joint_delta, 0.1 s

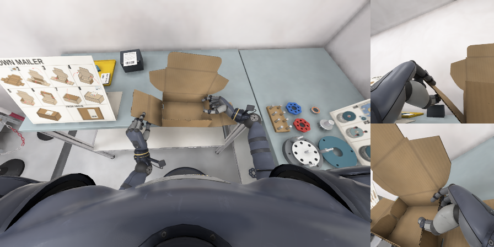R joints -7 14 2 99 94 -55 -2, 459 -116 913, -3 98 -21, 100 4 6, 28, tips 28 20 124, 18 83 126, 6 43 73, -10 40 65, -21 39 59. L joints -30 14 -22 106 30 56 -6, 385 158 956, 98 -22 -3, -11 -37 -92, 13, tips 14 -26 126, 16 -64 128, 6 -44 69, -9 -40 61, -21 -40 55. Torso joints 758. Base. Head -2 64. Camera 110 -2 1448, 44 -2 -90, -4 -100 0

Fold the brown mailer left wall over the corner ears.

R499498499484504493486511t487489501i497501500m500500499r500500500l500500500 L499495501504521489517542t503530499i500462496m500500504r500500502l500500502 B500500500
